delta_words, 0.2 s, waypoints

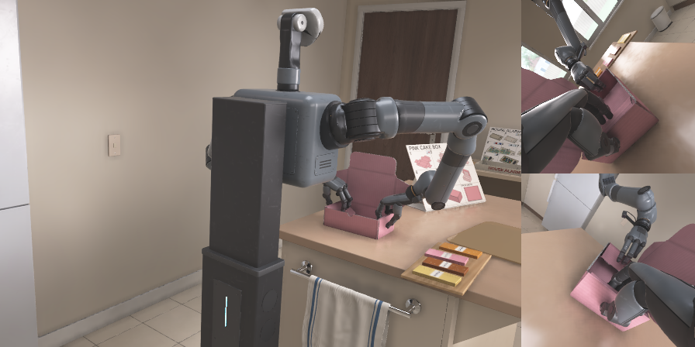R 471 512 1590, -13 98 13, -77 -18 62, 6, tips 18 38 122, 25 60 123, 6 60 123, -14 43 56. L 319 495 1721, 24 97 9, -76 13 64, 36, tips 17 -22 123, 26 -74 124, 6 -74 124, -13 -41 59. Base. Camera 557, 1 22 98, 100 -5 0

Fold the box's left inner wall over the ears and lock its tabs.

R right 1 down 16 near 2 tipnear 2 tipleft 1 close 6t501507498i500498499m500498499r500499501 L right 1 down 8 away 4 tipaway 6 ccw 2 tipleft 7 close 6t500496500i500503500m500502500r500500500 B500500500
